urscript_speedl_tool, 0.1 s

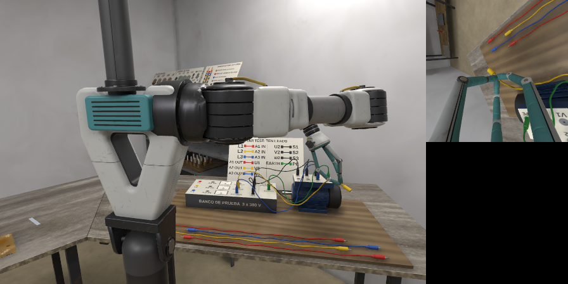R 468 360 903, 38 84 -38, -23 49 84, 0, tips 0 -3 197, 5 1 201, -5 2 200. Base. Camera 1461, -1 21 98, 100 3 0

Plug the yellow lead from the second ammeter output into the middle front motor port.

speedl(in_tool([-0.014, 0.034, -0.127, -0.43, 0.05, 0.56]), a=5)
rq_move(174)
set_thumb([0.000, 0.000, 0.000])
set_index([0.000, 0.000, 0.000])
set_middle([0.000, 0.000, 0.000])
set_base([0.000, 0.000, 0.00])
